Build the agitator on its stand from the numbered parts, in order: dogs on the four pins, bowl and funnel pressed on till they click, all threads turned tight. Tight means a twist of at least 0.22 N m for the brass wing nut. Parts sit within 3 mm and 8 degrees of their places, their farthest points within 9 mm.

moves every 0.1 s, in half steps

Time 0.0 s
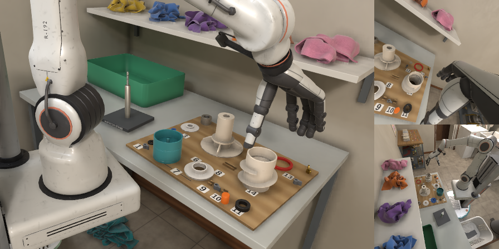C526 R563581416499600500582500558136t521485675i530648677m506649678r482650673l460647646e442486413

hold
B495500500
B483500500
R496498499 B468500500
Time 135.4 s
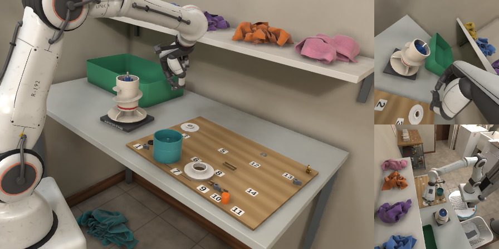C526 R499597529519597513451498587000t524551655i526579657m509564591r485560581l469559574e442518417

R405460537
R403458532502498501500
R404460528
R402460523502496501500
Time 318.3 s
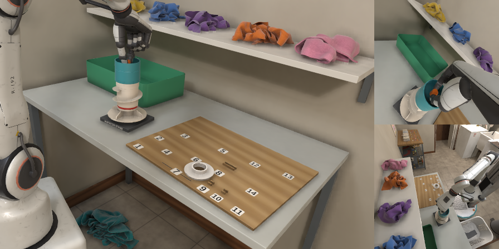C526 R457579534499600499533501595004t522550676i523586677m509564589r485561580l469559572e421511402

R500516496
R500516496
hold
hold
R501508498
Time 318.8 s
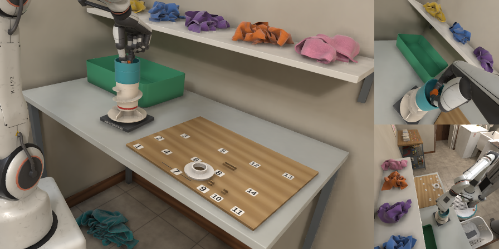C526 R457580534499600500533500595004t521550676i522586677m509564589r485561580l469559572e421511402

R499502497
R499498497
R500496496
R501496496
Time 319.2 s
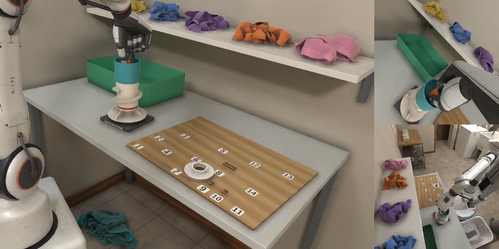C526 R457579534499600499533501595004t521549676i522586677m509564589r485561580l469559572e421511402

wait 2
R499496497
hold
R499496497500502500500t501509498i501491498
R501496498500506500500t500499500i500499500
R501496498500510500500i500501500
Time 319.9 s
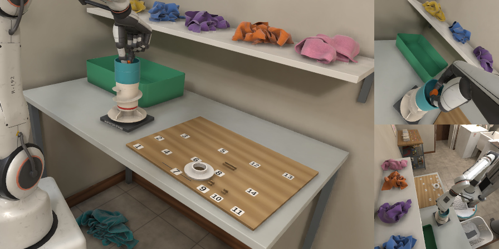C526 R457579534499600499534501594006t521549676i522587678m509564589r485561580l469559572e421511402

R499498497500510500500t501499500i500501500
R500498496500508500500t501499500i500502500
Rt501498500
Ri500501499
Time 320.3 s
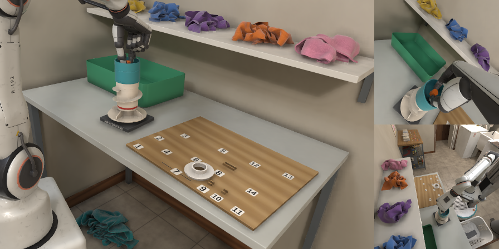C526 R457579534499600499540501592009t522546676i522589678m509564589r485561580l469559572e421511402

R501498498
hold
R501492498t500493500i500505500m500500503r500499502l500499502
R501482498t499487500i499512501m500495506r501499505l499499505
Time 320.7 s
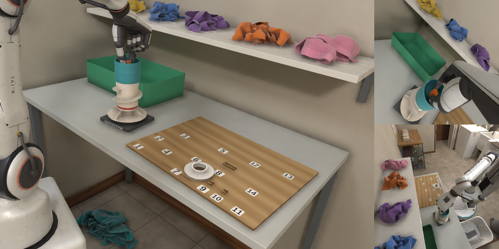C526 R457579534499600499540501592011t522545676i522590677m509564589r485561580l469559572e421511402

R504462495t499483500i499517501m500499506r501498505l500498506
R509438493t500486501m500499510r501498509l502496506
R529442481t500489500i500506500m500500509r500498507l502498506
R562470466t500496500m500500508r499499507l501499505
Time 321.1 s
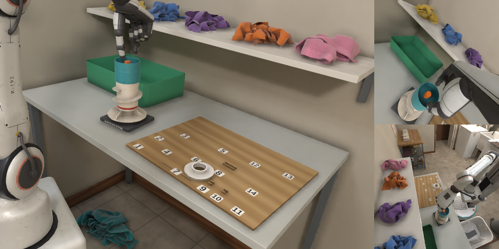C526 R460568532499600499540501592037t521526677i521607678m509561601r487558590l470555581e421511402

R584508452500498500500t500499500r499500503
R588532447r500500502l500500502
R582546445500498500500t500501500m500500501
R577550441
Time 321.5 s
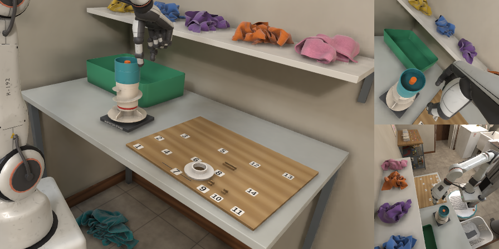C526 R478573522498600499538501592039t521525677i521608678m509562605r486557593l469555584e422511398

R573550436501498498500
R568548432
R565550428499498497500
R564552426
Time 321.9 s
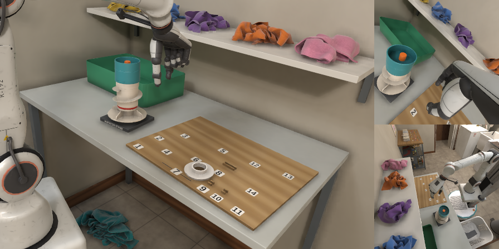C526 R493585508499600500537500593038t521525676i521608678m509562605r486557593l469555585e421511395

R562552425
R560550426498498499500
R560550424
R557550423499498497500
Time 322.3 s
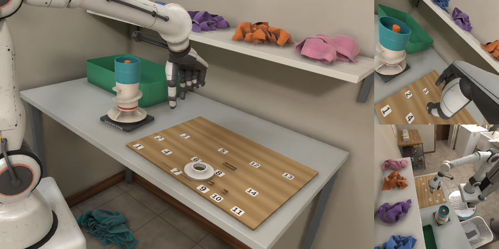C526 R507596491499600500535501594038t521525676i521608678m509562605r486557593l469555585e422511394

R554550420501498498500
R550550416
R545550414498498499500
R537550411
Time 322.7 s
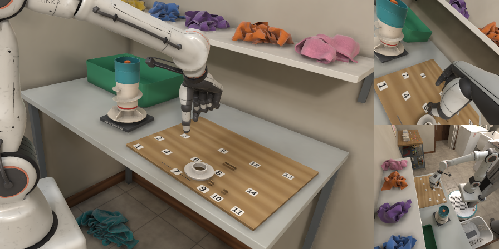C526 R518607474499600501534499594038t521525676i521608678m509562605r486557593l469555585e425511395

R533550412498498499500
R527550416498498499500
R520548429
R514542450
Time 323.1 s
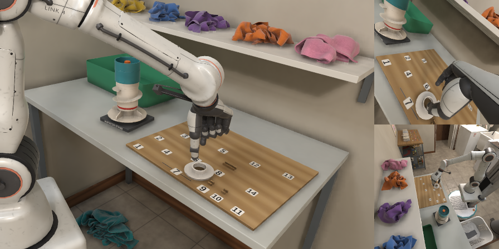C526 R524618456499600501533499595038t521525676i521608678m509562605r486557593l469555585e428511394

R508532473
R502520488
R499510497
hold
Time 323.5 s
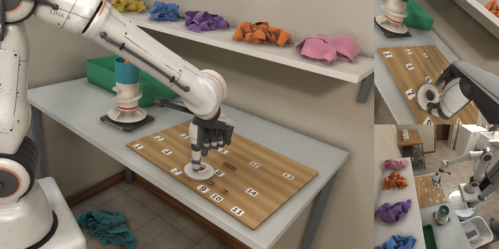C526 R525624452499600500533500595038t521525676i521608678m509562605r486557593l469555585e431512395

hold
hold
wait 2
R497498501
hold
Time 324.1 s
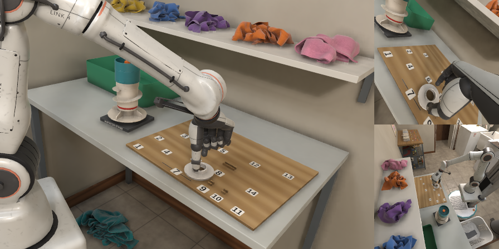C526 R525624452500600500533500595038t521525676i521608678m509562605r486557593l469555585e431512395

hold
hold
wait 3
R501508498
R499516497
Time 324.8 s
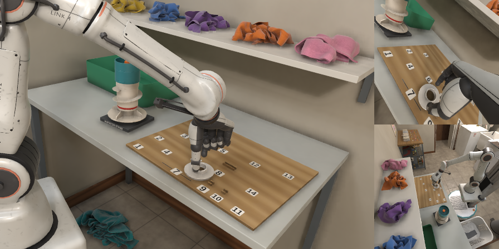C526 R525625452500600500533500595038t521525676i521608678m509562605r486557593l469555585e431512395

R499520497500498500500
R499520497
R498516499
R498510499
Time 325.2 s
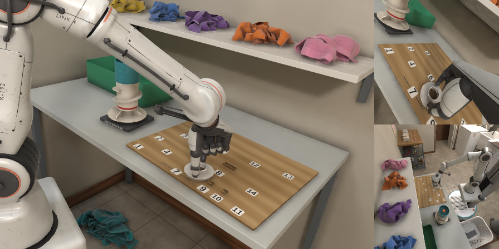C526 R525629452499600500532500595038t521525676i521608678m509562605r486557593l469555585e433512395

hold
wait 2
Rt500506500i500495500
Rt500512500i500489500
Rt500512500i500488500
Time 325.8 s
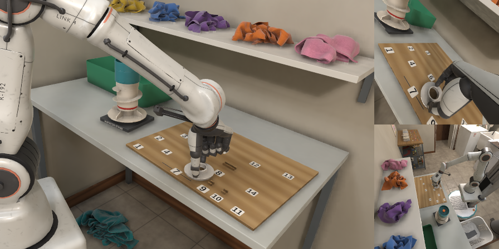C526 R525629452500600500532500595030t521531677i521603678m509562605r486557593l469555585e434512395

Rt500506500i500493500
Rt500503499i500496499m500500499r500500499l501500499
Rt501509497i501490497m500500496r500500496l501501496
Rt502516496i502484496m500500495
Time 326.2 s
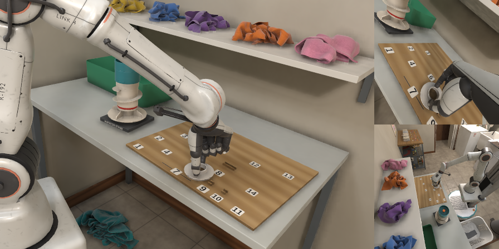C526 R525629452500600500532500595024t521535676i521598678m509562604r486557592l470556583e434512395

Ri502486497m500500495r500500496l501501496
Rt501517497i502485497m500500495r499500496l501501497
Rm500500496r499500496l501501497
Ri502484496m500500496r500501496l500501497
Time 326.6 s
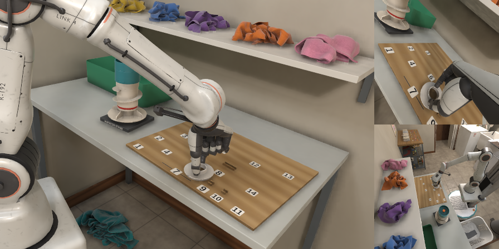C526 R525629452500600500532500595022t521536676i522598678m509562597r486557587l470557579e434512395

Rm500500496r500501496l500501497
Rm500500496r500501496l500501497
R500498500m500500496r500501496l500501497
R500494500
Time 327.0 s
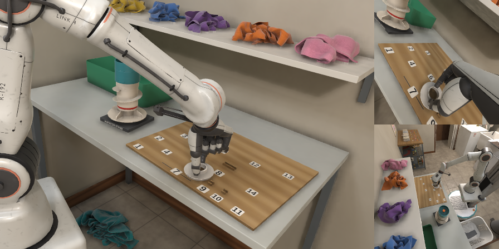C526 R525629452500600500532500595022t521536676i522598678m509562592r486559582l469559574e434512395

R498486499m500502498r499502498l500501498
R498478499
R493462506
R485444518
